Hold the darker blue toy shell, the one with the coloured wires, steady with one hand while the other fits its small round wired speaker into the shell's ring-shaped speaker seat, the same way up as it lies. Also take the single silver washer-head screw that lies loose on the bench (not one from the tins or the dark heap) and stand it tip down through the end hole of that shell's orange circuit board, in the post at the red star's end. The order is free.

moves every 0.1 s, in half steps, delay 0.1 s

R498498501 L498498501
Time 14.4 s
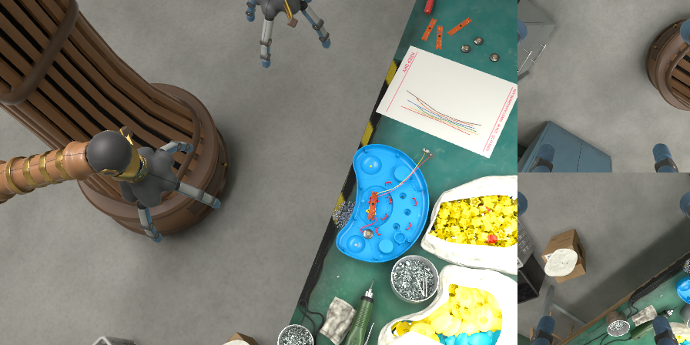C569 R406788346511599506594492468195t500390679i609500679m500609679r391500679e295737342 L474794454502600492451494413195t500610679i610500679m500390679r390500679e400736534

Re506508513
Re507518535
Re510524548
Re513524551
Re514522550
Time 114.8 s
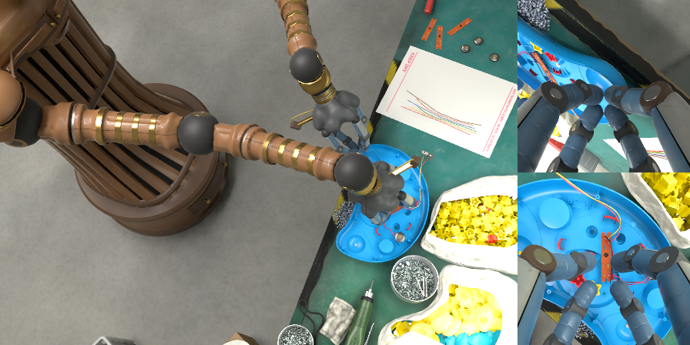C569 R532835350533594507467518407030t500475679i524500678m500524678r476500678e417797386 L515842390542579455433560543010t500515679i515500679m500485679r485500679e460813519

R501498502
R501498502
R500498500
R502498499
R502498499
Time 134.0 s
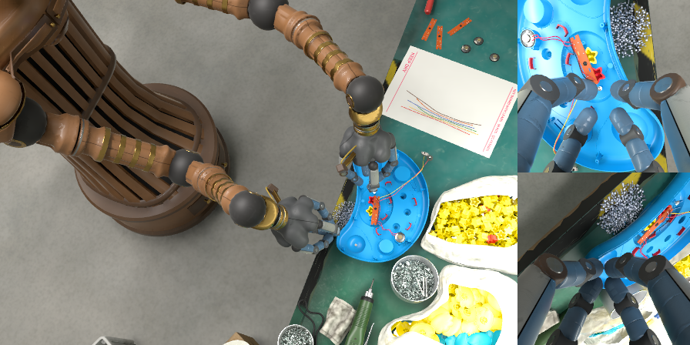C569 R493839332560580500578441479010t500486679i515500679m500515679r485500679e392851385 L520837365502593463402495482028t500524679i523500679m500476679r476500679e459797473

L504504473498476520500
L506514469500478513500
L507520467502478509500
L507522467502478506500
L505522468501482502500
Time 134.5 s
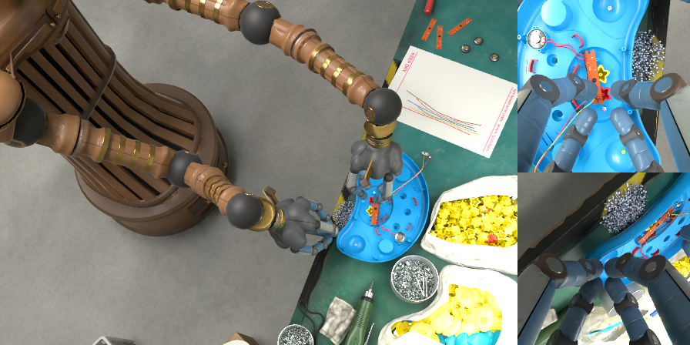C569 R492839332561579500578440481010t500485679i515500679m500515679r485500679e391852385 L522840357493592462411477461028t500524679i523500679m500476679r476500679e454791458

L504518473502486499500
L502514480502488499500
L498510488500490500500
L498504494500494500500
L496500501
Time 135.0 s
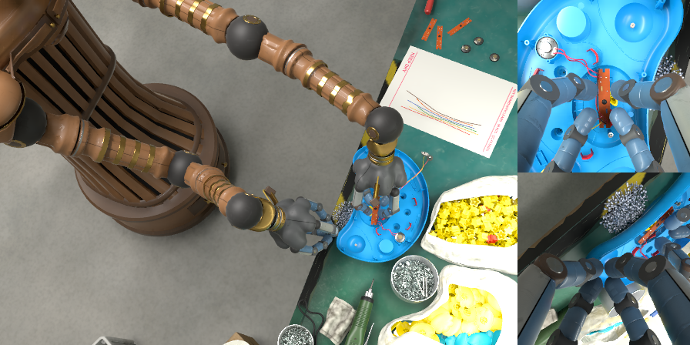C569 R492839332561579500578440481010t500485679i515500679m500515679r485500679e391852385 L524845349496592462417476449028t500524679i523500679m500476679r476500679e447785445

hold
hold
R500498503
hold
hold
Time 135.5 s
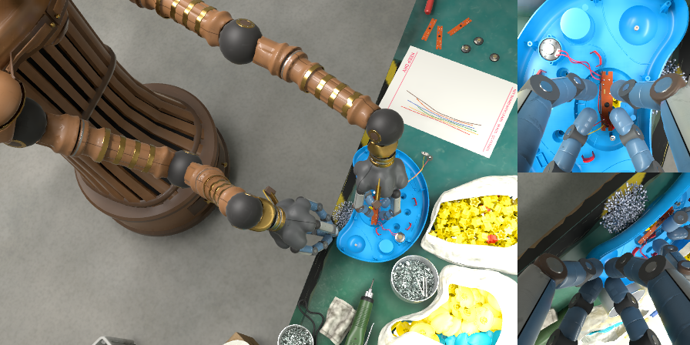C569 R492839332561579500578440481010t500485679i515500679m500515679r485500679e391852385 L525846349496593462418476448028t500524679i523500679m500476679r476500679e444781440

R501498502
R504498502
hold
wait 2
L491500507
L492504509
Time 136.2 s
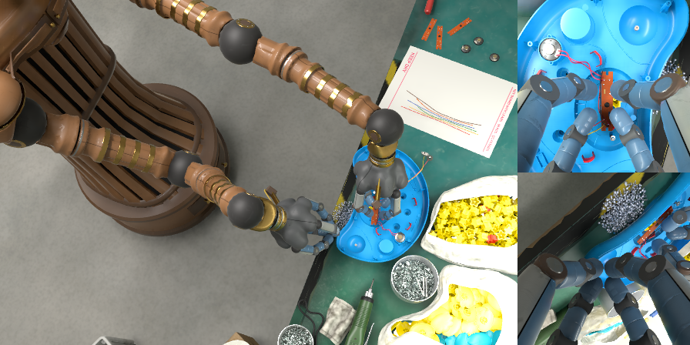C569 R493839332561579500578440481010t500485679i515500679m500515679r485500679e392852385 L525846349496593462418476448028t500524679i523500679m500476679r476500679e445782440

L492506509
L492504509
L493504511
L493506511
L491504507499500498500
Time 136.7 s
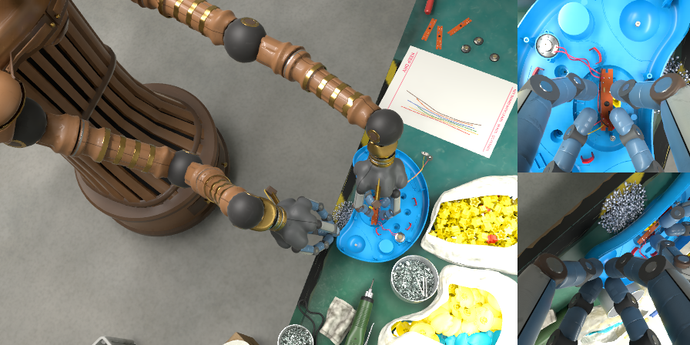C569 R493839332561579500578440481010t500485679i515500679m500515679r485500679e392852385 L525848350496593463418476448028t500524679i523500679m500476679r476500679e447785444

L492502509
L493500508500500500500
hold
hold
hold
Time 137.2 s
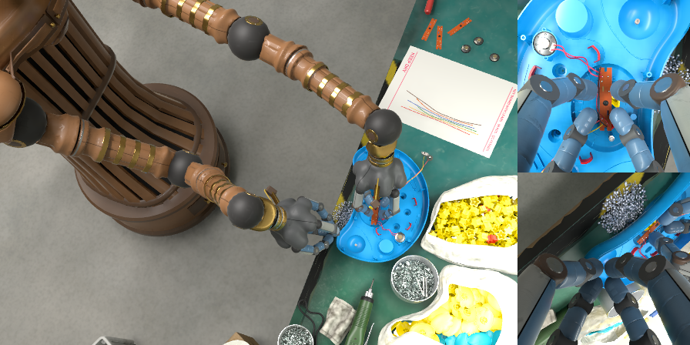C569 R493839332561579500578440481010t500485679i515500679m500515679r485500679e392852385 L525849350497593463418476448028t500524679i523500679m500476679r476500679e448788446

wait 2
Lt500499500i499500500m500501500r501500500
L492500506t500493497i491500496m500509496r509500496
Lt500498500i499500500m500502500r502500500
L492500506t500495498i494500497m500506497r506500497
Lt500490495i485500492m500515492r515500492
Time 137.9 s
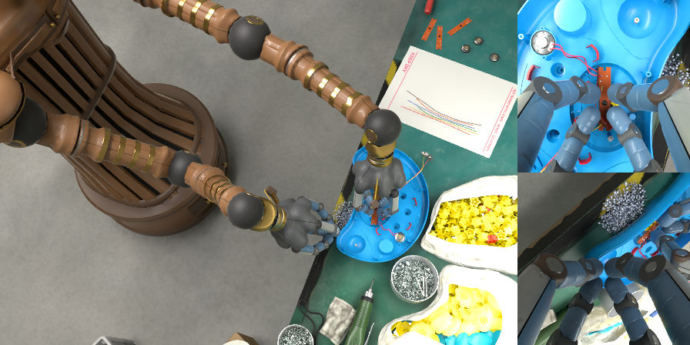C569 R493839332561579500578440481010t500485679i515500679m500515679r485500679e392852385 L524849350497593463418476448020t500520678i519500677m500481677r481500677e449789447

Lt500499500i500499500m500501500r501500500
Lt500497498i496500498m500504498r505500498
Lt500507503i509500505m500492505r491500505
Lt500505503m500493504
Lt500505503i507500504
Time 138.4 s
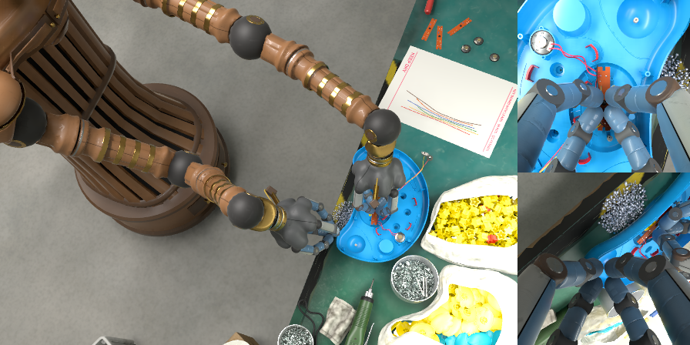C569 R493839332561579500578440481010t500485679i515500679m500515679r485500679e392852385 L524849350497593463418476448018t500519678i518500677m500482677r482500677e449789448

L492496506
L491496507
hold
hold
hold
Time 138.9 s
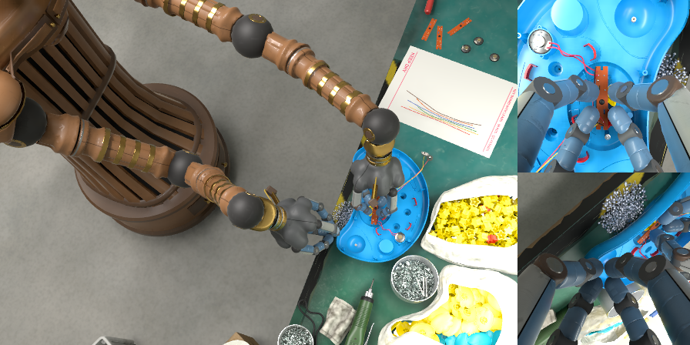C569 R493839332561579500578440481010t500485679i515500679m500515679r485500679e392852385 L524849351497593463418476448022t500521679i521500679m500479679r479500679e450791450

hold
hold
L497498502
L497498500
hold
hold
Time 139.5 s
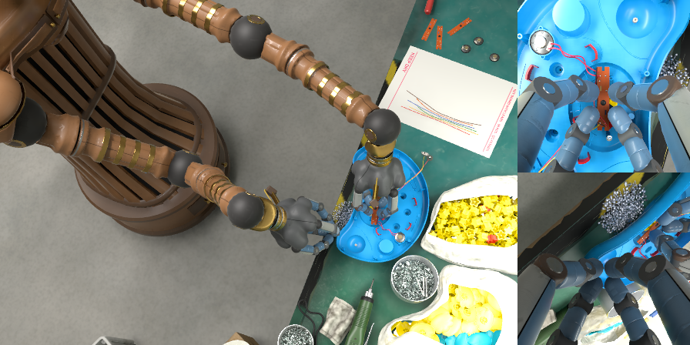C569 R493839332561579500578440481010t500485679i515500679m500515679r485500679e392852385 L524849350497593462418476448022t500521679i521500679m500479679r479500679e449790448

hold
hold
L495500504
hold
L494500505
hold
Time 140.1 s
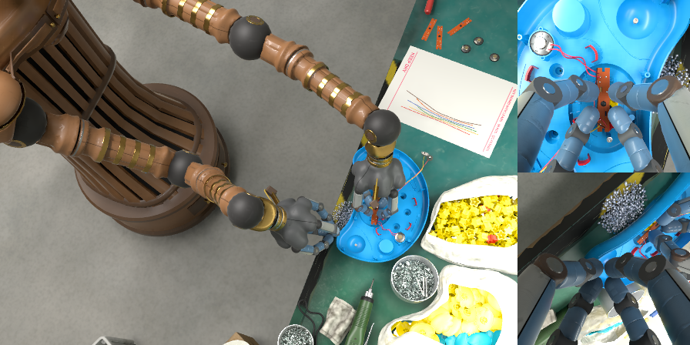C569 R493839332561579500578440481010t500485679i515500679m500515679r485500679e392852385 L524849350497593463418476448022t500521679i521500679m500479679r479500679e449790448

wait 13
Lt500497500i498500500m500502500r502500500
Lt500495500i496500500m500504500r504500500
L495498504i495500500m500505500r505500500
Lt500499499i498500499m500502499r502500499
Lt500499499i498500499m500503499r502500499
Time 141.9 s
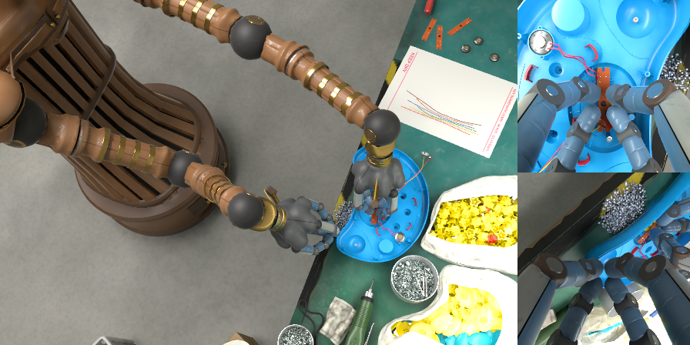C569 R493839332561579500578440481010t500485679i515500679m500515679r485500679e392852385 L524850350497593463418476448015t500516679i518500679m500482679r482500679e449790448

Lt500499500i498500499r502500499
hold
Lt500499500
hold
hold
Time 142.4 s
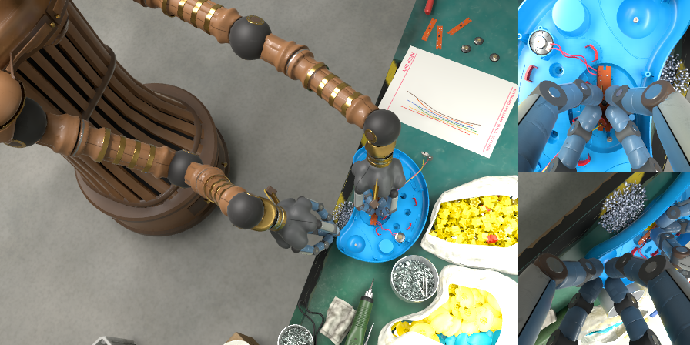C569 R493839332561579500578440481010t500485679i515500679m500515679r485500679e392852385 L524849350497593463418476448012t500515678i515500678m501484679r484501678e449790448

hold
hold
L494496505500498500500
L492496506502496499500
L493496508502494499500
L493498508500494500500
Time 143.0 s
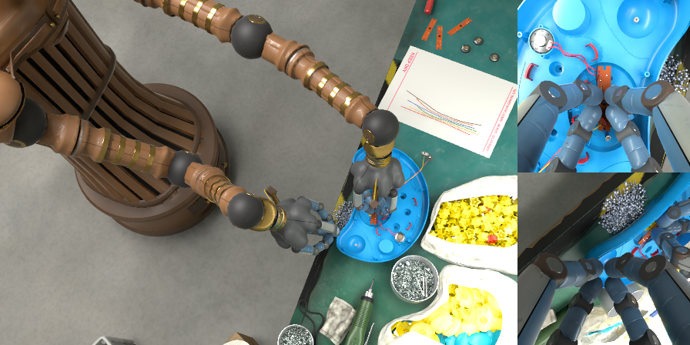C569 R493839332561579500578440481010t500485679i515500679m500515679r485500679e392852385 L524849350498593463419477446012t500515678i515500678m501484679r484501678e450791449

L493500508500492500500
L495500507502494499500
L497496505502496499500
L495496504500496500500
L495498504
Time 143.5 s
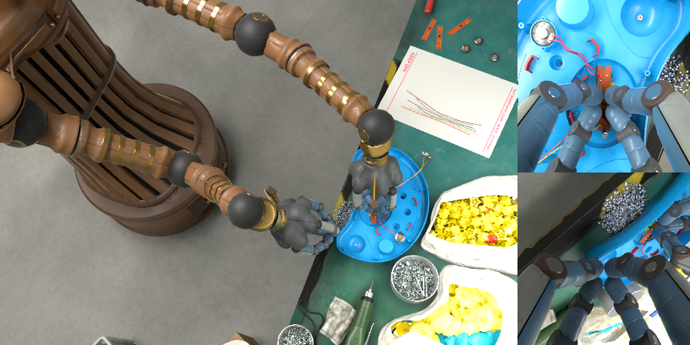C569 R493839332561579500578440481010t500485679i515500679m500515679r485500679e392852385 L523849352501593464422478442012t500515678i515500678m501484679r484501678e451794453

hold
hold
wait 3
L498498501
hold
hold
